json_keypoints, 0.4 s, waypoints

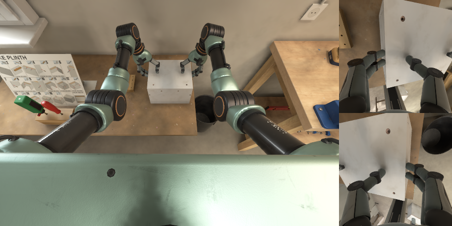R 641 -98 173, 1 29 -96, 1 -96 -29, 42, tips 0 -31 145, 12 29 147, -12 29 147. L 641 103 173, 1 -29 -96, 1 -96 29, 43, tips 0 31 146, 12 -29 147, -12 -29 146. Base. Camera 116 0 773, 42 0 -91, 1 -100 0
{"right": {"points": [639.7, -133.0, 288.0, 641.2, -68.6, 182.1, 641.7, -128.4, 164.1], "thumb": [0.0, -30.6, 145.4], "index": [11.5, 29.0, 146.6], "middle": [-11.5, 28.9, 146.5]}, "left": {"points": [639.4, 137.4, 287.4, 640.9, 72.5, 181.7, 640.6, 132.9, 163.4], "thumb": [0.0, 31.1, 145.5], "index": [11.5, -29.1, 146.7], "middle": [-11.5, -29.0, 146.3]}, "base": [0.0, 0.0, 0.000]}

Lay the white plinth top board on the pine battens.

{"right": {"points": [639.9, -134.2, 286.2, 641.3, -69.6, 180.5, 641.6, -128.2, 162.5], "thumb": [0.0, -30.7, 145.4], "index": [11.5, 28.1, 146.7], "middle": [-11.5, 26.9, 146.6]}, "left": {"points": [638.9, 137.8, 285.9, 640.2, 72.8, 180.4, 640.0, 131.8, 162.1], "thumb": [0.0, 30.9, 145.9], "index": [11.5, -26.9, 145.7], "middle": [-11.5, -27.4, 146.4]}}
